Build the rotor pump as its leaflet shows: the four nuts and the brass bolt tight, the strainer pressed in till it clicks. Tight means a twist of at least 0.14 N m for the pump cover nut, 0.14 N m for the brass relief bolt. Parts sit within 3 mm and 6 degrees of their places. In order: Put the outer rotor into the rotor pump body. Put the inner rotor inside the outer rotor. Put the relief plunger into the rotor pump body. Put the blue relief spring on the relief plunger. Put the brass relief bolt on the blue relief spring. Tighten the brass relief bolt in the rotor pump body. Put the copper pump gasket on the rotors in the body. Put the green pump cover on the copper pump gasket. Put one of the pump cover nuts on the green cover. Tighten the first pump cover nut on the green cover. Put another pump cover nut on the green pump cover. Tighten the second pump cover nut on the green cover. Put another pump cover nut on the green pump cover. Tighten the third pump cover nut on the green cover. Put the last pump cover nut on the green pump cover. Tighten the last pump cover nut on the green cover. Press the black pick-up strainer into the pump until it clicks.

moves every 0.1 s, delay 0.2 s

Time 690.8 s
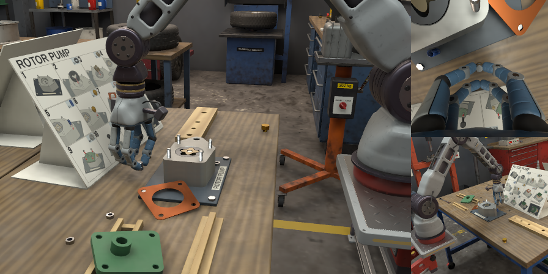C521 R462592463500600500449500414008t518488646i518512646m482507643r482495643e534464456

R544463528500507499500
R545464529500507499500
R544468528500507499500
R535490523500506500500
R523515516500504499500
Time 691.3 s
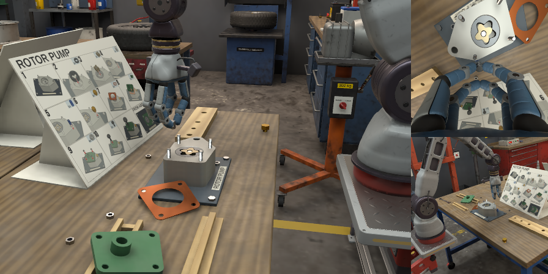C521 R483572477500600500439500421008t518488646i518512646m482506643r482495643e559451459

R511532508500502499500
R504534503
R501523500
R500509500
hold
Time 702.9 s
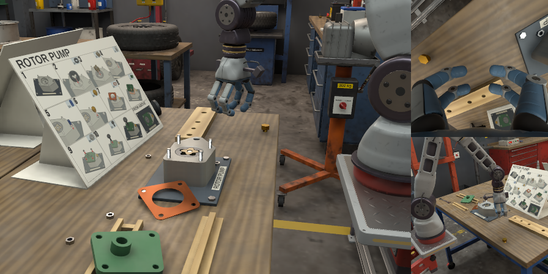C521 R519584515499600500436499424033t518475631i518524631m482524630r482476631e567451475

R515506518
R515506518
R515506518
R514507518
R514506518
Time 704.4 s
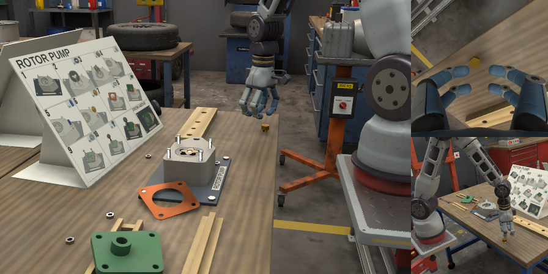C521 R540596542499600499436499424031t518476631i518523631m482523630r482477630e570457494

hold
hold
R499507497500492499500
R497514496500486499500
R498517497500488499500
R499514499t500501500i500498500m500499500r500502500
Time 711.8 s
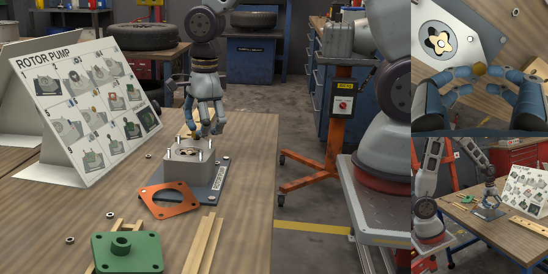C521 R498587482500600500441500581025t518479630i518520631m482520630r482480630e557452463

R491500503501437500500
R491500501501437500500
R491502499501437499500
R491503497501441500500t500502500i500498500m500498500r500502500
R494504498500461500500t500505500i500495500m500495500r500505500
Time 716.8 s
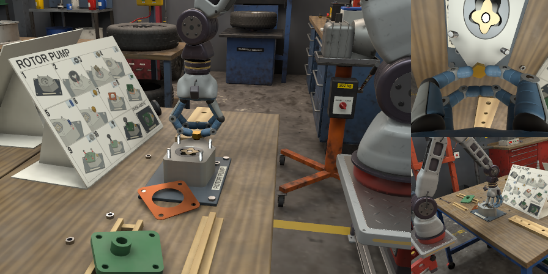C521 R496588484499600500403499525018t518483630i518517630m482506624r482494624e555453464

R506500492500563500500t501510494i500483491m500495497r500505498
R504500491499563500500t500507496i500487494m500499499r500501500
R502500490499563500500t500505498i500489496m500501501r500498502
R500500490499563500500t500504498i500492497m500503502r500496502
R499500490499563500500t500503498i500493497m500504502r500496502
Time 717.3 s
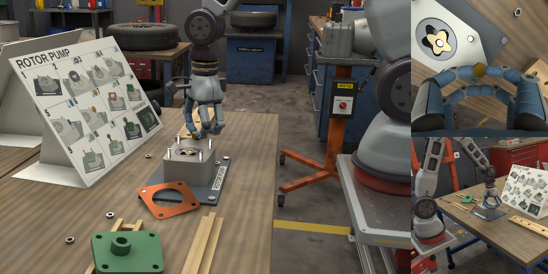C521 R499588481500600500479500598017t519484631i518517631m482507626r482494626e557452462

R497501491499563500500t500502499i500494498m500504502r500496502
R495500492500559500500t500502499i500496498
R496499494500538500500t500501500i500498500m500499500r500501500
R499498498500511500500t500501500i500500501m500498499r500502499
R502497502500478500500t500499500i500500499
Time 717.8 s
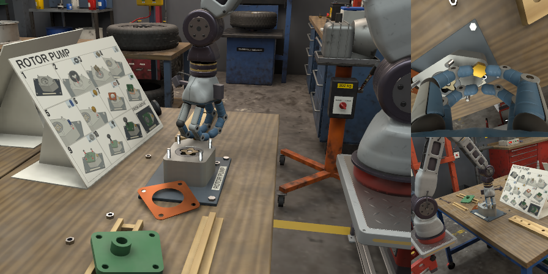C521 R498588476500600501575499566019t519483631i518518631m482511629r482489629e556452460

R504497506500453500500i500500499m500500499r500500499
R504498508501440500500t500498499i500501499m500501499r500499499
R503499509501438500500t500496500i500503500m500503500r500496500
R501500509501437500500t500496500i500505500m500508501r500492501
R499500510500437500500t500498500m500508502r500492502
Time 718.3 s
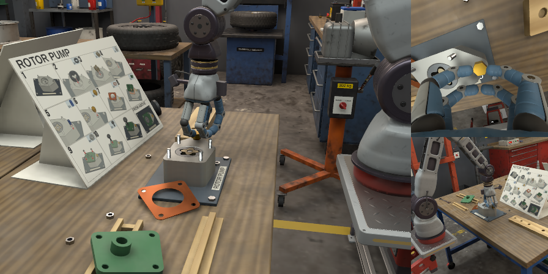C521 R499587479500600501515499599023t519481631i518520631m482510628r482489628e558451461

R497500509500437499500i500501499m500507502r500494502
R495500508501437499500t500501500i500498500r500496502
R493500507501437500500i500497500
R492500506500437500500
R491500503500437500500m500501501
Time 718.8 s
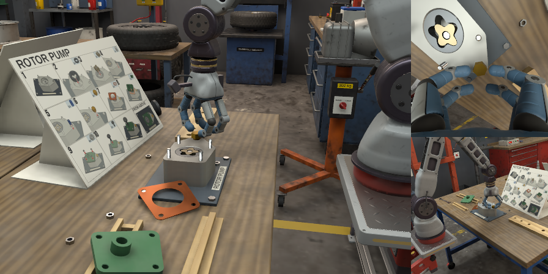C521 R498587483500600500425500566027t519479631i518522631m482519630r482481630e556452463

R490500501501436500500
R491502499501436500500
R491504498501441500500
R494503498500462500500
hold
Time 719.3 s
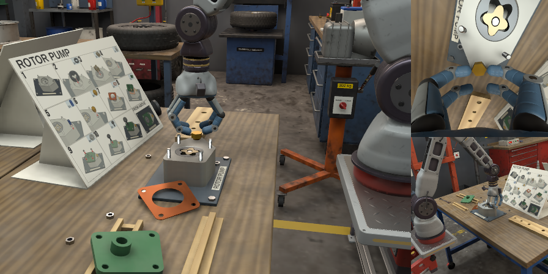C521 R493587484500600500408500462025t519480631i518521631m482520631r482480630e553454464

hold
R501501499501500500500
Ri500502501
Ri500503501
Rt500502500i500500501m500498500r500502500
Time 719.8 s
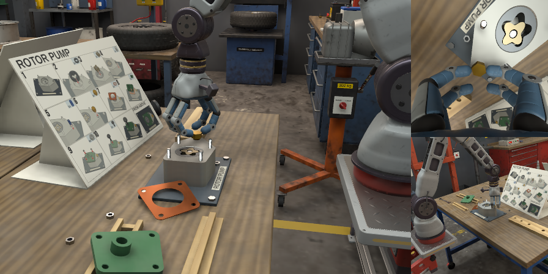C521 R493588483500600500419499442023t519480631i518519630m482520631r482480630e553454464

R499501500t500505500i500496500m500495500r500505500
R499502500500504499500m500495500
R503502502500524499500t500500499i500499500m500499500r500501500
R506501503500547500500t500506496i500491495m500491495r500508495
R509501502500561500500t500513492i500482489m500483488r500517489
R510501500500564500500t500517490i500476484m500479485r500521485
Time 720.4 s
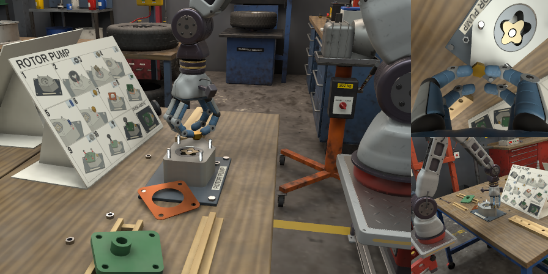C521 R494588484500600500405500470019t519482630i518517630m482514630r482486629e553454464

R509500498499563500500t499515491i500478486m500487492r500513492
R509500496499563501500t499516492i500477487m500490496r500510496
R508500494500563500500t499514493i500479489m500492497r500509497
R506501492500563500500t500512494i500481491m500494498r500506498
R504501491499563500500t500509495i500485492m500497499r500503499
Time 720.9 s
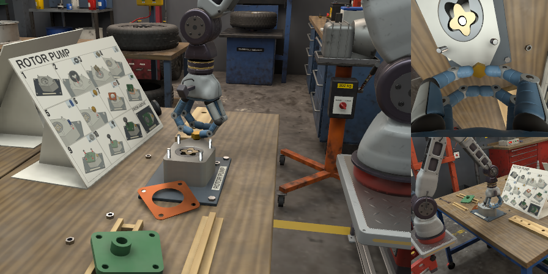C521 R498588483499600500423500564017t518484630i518517630m482506625r482494625e556452463

R503501491499563500500t501506497i500488495m500500501r500499501
R501501490499563500500t501505498i500491496m500503502r500497501
R499501490499563500500t500503498i500493497m500504502r500496501
R496501491499563500500t500502499i500494498m500505502r500496502
R495501492499559500500i500496498m500503501
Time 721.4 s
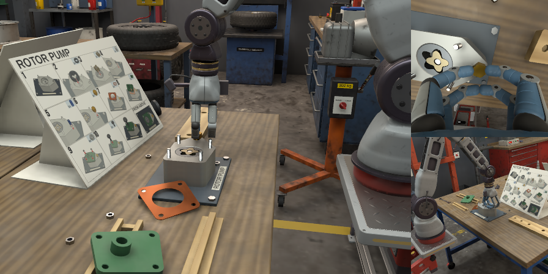C521 R499588479499600500523500597017t519484631i518517631m482508627r482492627e557452461

R496500494500538500500t500501500i500498500m500499500r500501500
R499498498500512500500t500501500i500499500m500497499r500502499
R502497502500478500500t500499500i500501500m500498499
R504497506500453500500m500500499r500500499
R504498508501440500500t500498500m500501500r500499500
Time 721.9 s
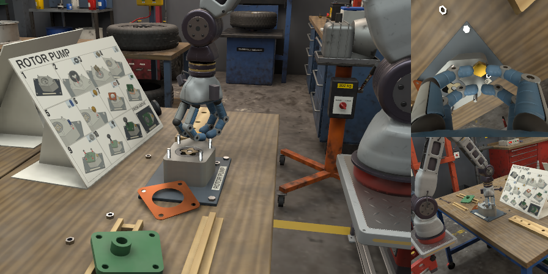C521 R498588476500600500576500565019t519483631i518518632m482509628r482490628e557452461

R503499509501437500500t500496500i500503500m500503500r500497500
R501500509501437499500t500496500i500505500m500508501r500492501
R499500510501437499500t500498500i500504500m500509502r500492502
R497500509500437500500i500501499m500508502r500493502
R495500508500437500500i500498500
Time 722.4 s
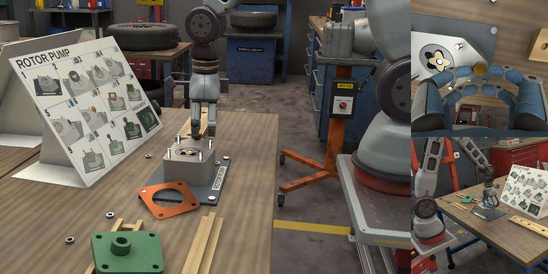C521 R499587480500600500482500598027t519479631i518522631m482514628r482486628e557452462

R493500507501437500500t500501500i500497500m500502501
R492500505501436499500i500498500m500501501
R491500503501437499500m500501501r500499501
R490501501501437500500
R491502499500437500500
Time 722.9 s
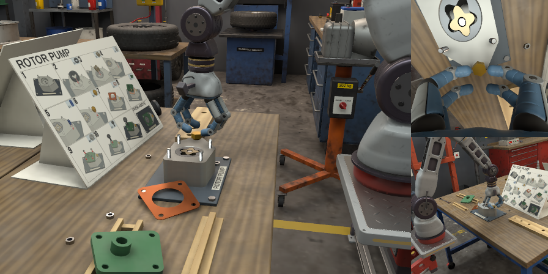C521 R496587484500600500404500527025t519480631i518521631m482520630r482481630e555453464

R491503498500441500500t500502500i500498500m500498500r500502500
R494503498500461500500t500505500i500495500m500495500r500505500
R499502499500488500500t500500499i500495500r500505500
R504502501500522500500t500500499i500499500m500499500r500501500
R507502502500548500500t500506496i500491495m500492495r500508495
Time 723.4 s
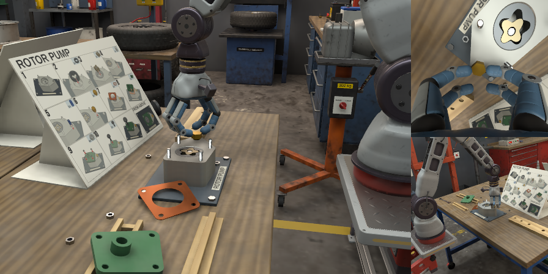C521 R492588484500600499419500442019t519482631i518517631m482517631r482483631e552454464

R509501502500561500500t500514493i500482489m500483489r500517489
R510501500500563500500t500517490i500476484m500478485r500521485
R509500498500563500500t500515491i500477485m500487491r500513491
R509500496499563500500t500516492i500477486m500489495r500511495
R508500494499563500500t499514493i500479488m500492497r500509497
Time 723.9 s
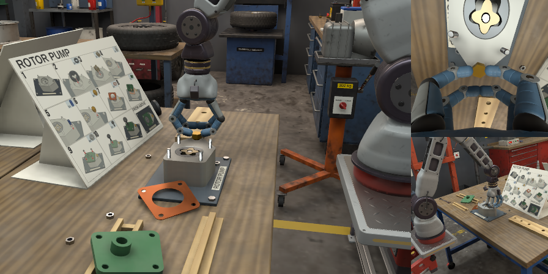C521 R496588484500600500403500525018t519483630i518517630m482506624r482494624e555453464

R506500493500563500500t499512494i500482490m500494498r500506498
R504501492500563500500t499509496i500485493m500498500r500503500
R503501491500563500500t500506497i500488495m500501501r500499501
R501501490499563500500t500504498i500491496m500503502r500497501
R499501490499563500500t500503499i500492497m500504502r500496502
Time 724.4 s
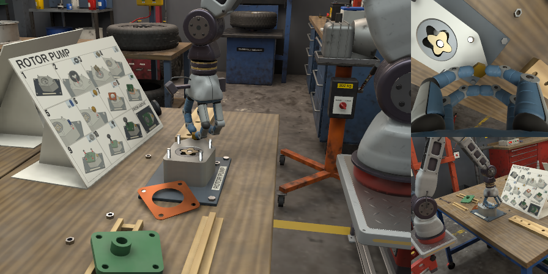C521 R499588481500600500479500598017t518484631i518517631m482506626r482494627e557452462

R497501491499563500500t500502499i500494497m500504502r500496502
R496501492500559500500i500496498
R497500494500539500500t500501500i500498500m500499500r500501500
R499498497500512500500t500501500i500500501m500498499r500502499
R502497502500478500500t500499500i500501500
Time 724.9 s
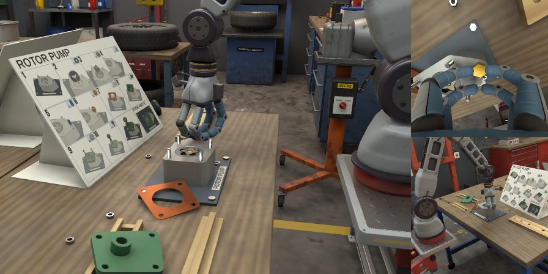C521 R498588476500600500577500563018t518484631i518517631m482511629r482490629e556452461

R504497506500453500500m500500499r500500499
R504498508500440500500t500498499i500501499m500501499r500499499
R503499509501437500500t500497500i500503500m500506501r500494501
R501500509501437500500t500496500i500505500m500509502r500491502
R499500510501437500500t500498500i500503499m500508502r500491502
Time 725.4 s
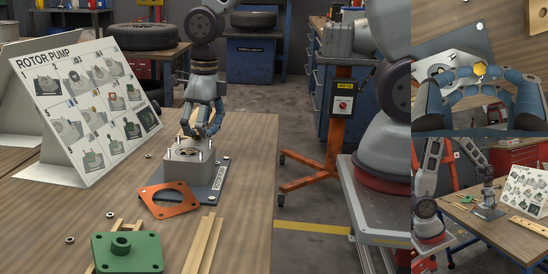C521 R499587478500600500526500597021t518482630i518519631m482510627r482490628e558451461

R496500509500437499500i500501500m500506502
R495500508500436499500i500499499r500497501
R493500507501437500500i500498500r500498501
R493500505501441500500
R494500503500462500500
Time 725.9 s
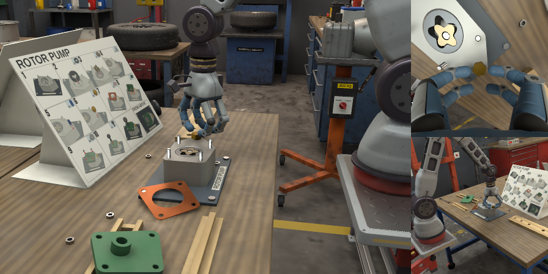C521 R498587483500600500418500557026t518479630i518522630m482520630r482481630e556452463

R498500501500484500500
R500500500
hold
R499500500500496500500
R497500500500476500500
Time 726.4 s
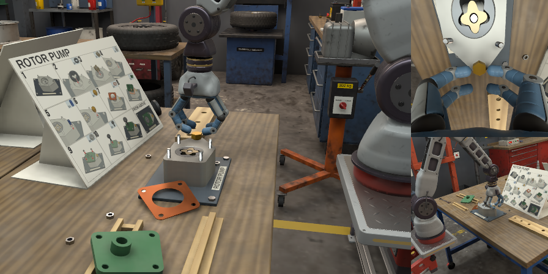C521 R496587484500600500403500526025t518479630i518520631m482520630r482480630e555453464

R493501500501453500500
R491502499501440500500
R491503498501441500500t500502500i500498500m500499500r500501500
R494503498500462499500t500505500i500495500m500495500r500505500
R498503499500488500500i500495500
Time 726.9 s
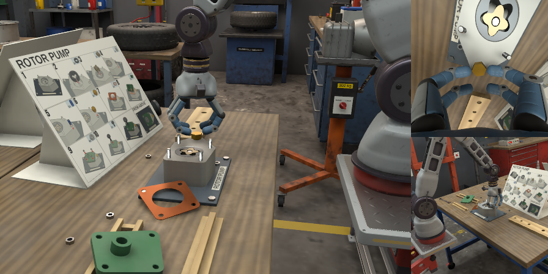C521 R493587484500600500408500462025t518480630i518520631m482520630r482480630e553454464

R503502501500522500500t500499500i500496500m500496500r500505500
R507501502500548500500t500503499i500495498m500496498r500504498
R510502501499561500500t500504498i500495497m500496497r500504497
R511501500499564500500t500507498i500493497m500495497r500505497
R510501498500564500500i500491496m500495498r500505498
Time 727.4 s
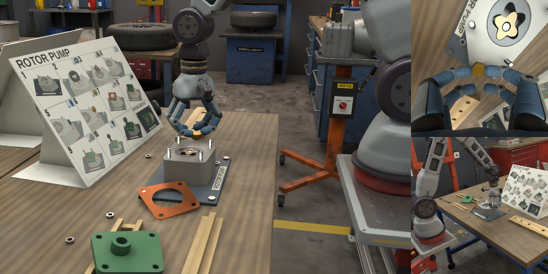C521 R494588484500600500402500480018t518482630i518516630m482514629r482486629e554454464

R509501496500564500500t500507498i500489496m500495499r500505499
R508501494500563500500t500507497i500488495m500496499r500504499
R506501492499563500500i500487494m500497499r500503499
R505501491499563500500t500508496r500502498
R503501490500563500500i500486493m500498499
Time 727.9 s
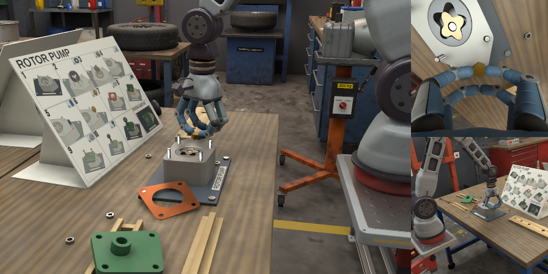C521 R498588482500600500439500579017t518484631i518517631m482507627r482493627e556452463

R501501490500563500500t500505497i500489495m500501500r500499500
R499501490499563500500t500504498i500491496m500503501r500497502
R497501490499563500500t500502499i500493497m500504502r500496503
R495501491499559500500i500495498r500497502
R496500494500538500500t500501500i500498499m500499500r500501499
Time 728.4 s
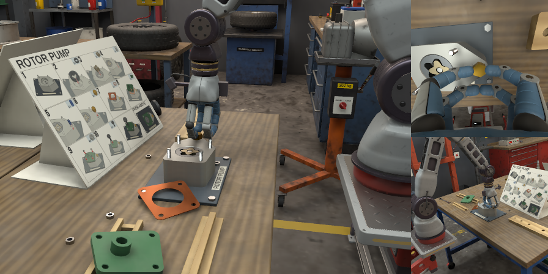C521 R499588478500600500544500590017t518484630i518517631m482509627r482491627e557452461

R499499498500512500500t500499500i500499500m500498499
R502497502500478500500i500501500
R504497505500453500500t500498500m500500499r500500499
R504498508501440500500t500498500i500501500m500501499r500499499
R503499509501437500500t500496500i500503500m500503500r500497500
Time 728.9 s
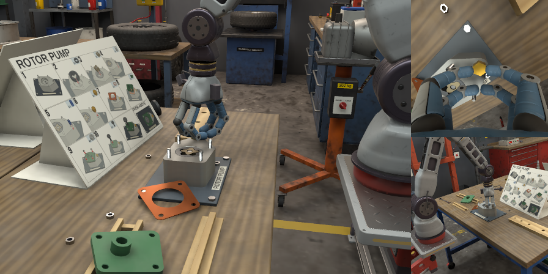C521 R499587477500600500555500583020t518483630i518518631m482509627r482491627e557451461

R501500509501437499500i500505499m500508501r500492501
R499500509501437499500i500503499m500509503r500491503
R497500509500437499500i500500499m500507503r500493503
R495499508500437500500i500498500m500505502r500495502
R493500507500437500500t500501500m500503501r500497501
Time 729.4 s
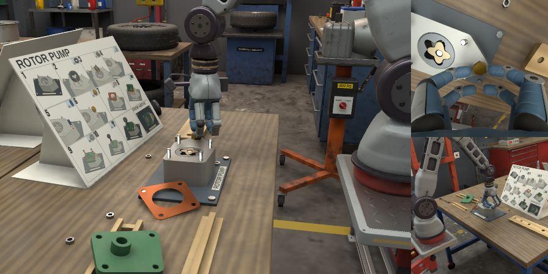C521 R499587482500600500451500587027t518479630i518522630m482517629r482483629e557452463

R493500505501437500500r500498501
R491501504501437500500m500501501
R490500501501436500500
R490502499501437500500
R492503497501441500500t501502500i500498500m500498500r500501500
